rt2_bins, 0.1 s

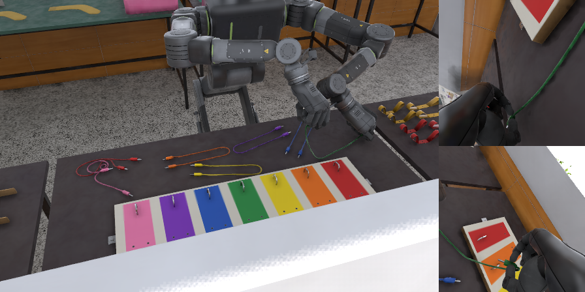R 623 16 161, 7 -9 -99, 87 50 2, 0, tips 18 34 107, 19 55 108, 7 44 66, -10 41 60, -21 41 54. L 549 280 17, -15 53 -84, -96 -28 0, 1, tips 17 -34 107, 19 -56 108, 7 -45 64, -10 -42 57, -22 -41 52. Base. Camera 1297 -423 748, -74 19 -65, 26 97 -1

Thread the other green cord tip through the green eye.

0 129 124 126 120 125 132 254 128 128 128 128 128 128 128 128 128 128 128 128 128 128 128 128 129 140 128 128 128 255 128 128 128 128 128 128 128 128 128 128 128 128 128 128 128 128 128 128
